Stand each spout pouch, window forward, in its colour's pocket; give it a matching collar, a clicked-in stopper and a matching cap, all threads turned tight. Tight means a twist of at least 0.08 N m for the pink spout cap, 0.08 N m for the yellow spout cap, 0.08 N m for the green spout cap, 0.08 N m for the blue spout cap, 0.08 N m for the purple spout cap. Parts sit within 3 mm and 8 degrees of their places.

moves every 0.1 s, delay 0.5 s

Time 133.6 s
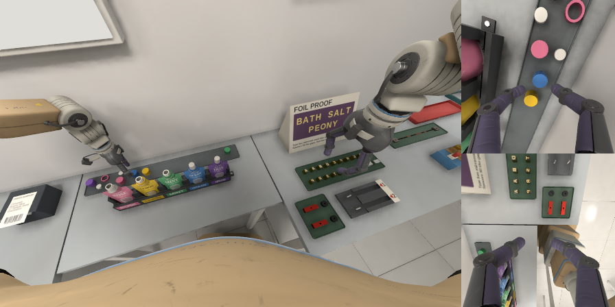C556 R573588304501600500527500404041t500471646i500528647e619510282 L393647329500600499440501580040t500529646i500472646e385542287 E500555

hold
hold
L502498498
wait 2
L501498499
hold
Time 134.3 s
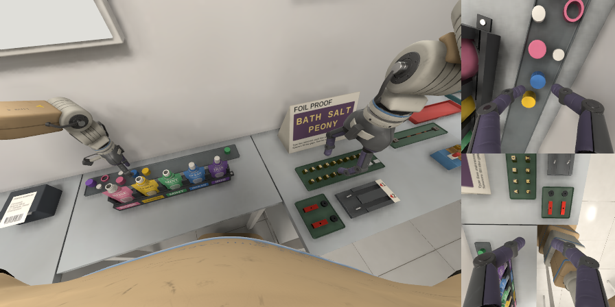C556 R573588304501600500527500404041t500471646i500528647e619510282 L393647330500600500440500580040t500529646i500472646e385543287 E500555

L500501499
L500506499
L500511499499500501500
L500515499
L500515499
L500512499
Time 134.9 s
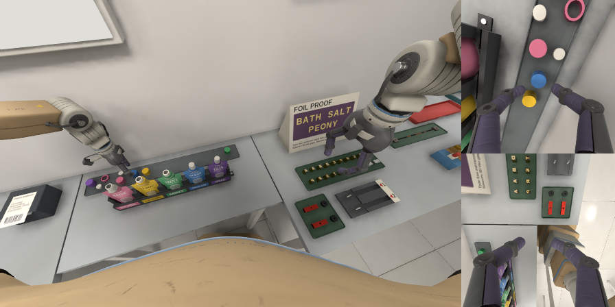C556 R573588304501600500527500404041t500471646i500528647e619510282 L394647330500600500439500580040t500529646i500472646e385543287 E500555

L500507498
L500504498
hold
hold
